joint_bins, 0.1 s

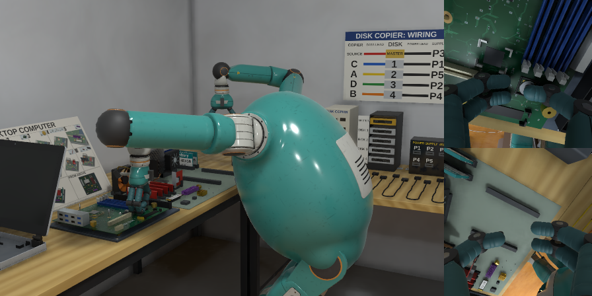R joints 111 110 -65 123 -67 96 17, 378 -365 180, 0 0 -100, -91 -43 0, 30, tips 0 -24 130, 12 23 131, -12 23 131. L joints 106 82 -83 132 -91 76 -6, 400 217 16, 3 -1 -100, 18 -98 1, 14, tips 0 15 126, 12 -16 129, -12 -15 130. Torso joints 377. Base. Camera -416 1470 500, 39 -90 -19, -92 -40 -1

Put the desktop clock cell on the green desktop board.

128 128 128 128 128 128 128 61 128 128 128 128 128 128 128 128 128 127 127 128 128 127 127 128 36 128 128 128 128 128 128 128 127 129 128 128 128 128
